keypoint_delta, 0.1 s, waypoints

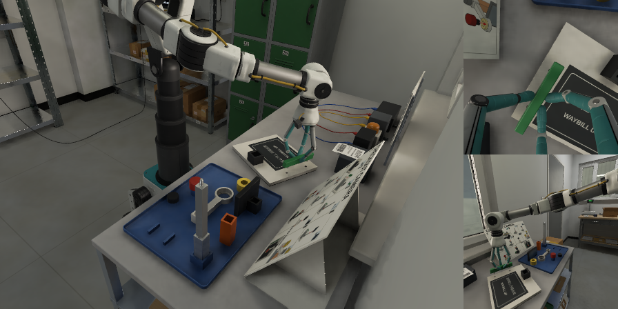R 270 595 875, 2 100 0, -50 1 87, 16, tips 0 -17 199, 11 8 198, -10 8 198. Base. Camera 1407, 3 56 82, 100 -6 0

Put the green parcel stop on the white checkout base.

R498506505497500503511501479t500506498i497497499m503497499 B500500500
